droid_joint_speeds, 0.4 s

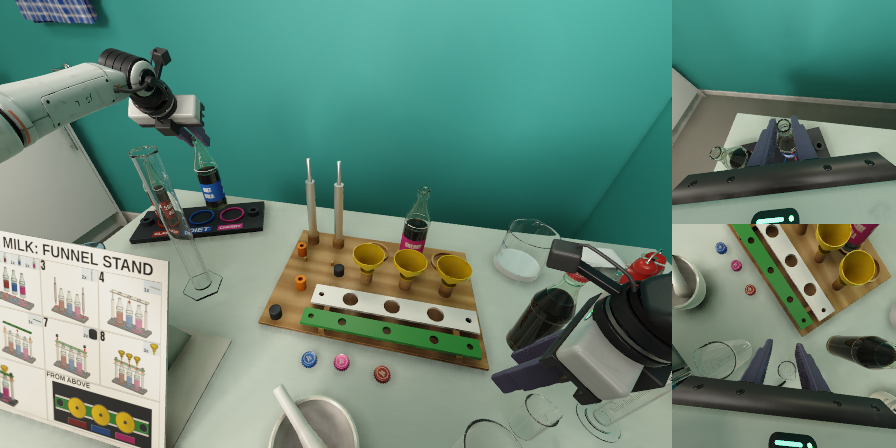R joints 118 60 -120 131 91 -63 21, 385 -189 121, 18 20 -96, 74 -67 0, 42. L joints 102 43 -101 44 -96 51 -160, 759 507 253, 68 19 -71, 27 -96 0, 26. Torso joints 391. Base. Head 12 38. Camera 155 18 523, 77 16 -62, 21 -98 0

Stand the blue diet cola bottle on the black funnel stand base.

[-0.01, 0.00, 0.00, 0.00, -0.01, 0.01, 0.00, 0.67, -0.02, 0.23, -0.09, 0.09, 0.10, -0.12, -0.12, 0.87, 0.002, 0.000, 0.000, 0.000, 0.00, 0.00]
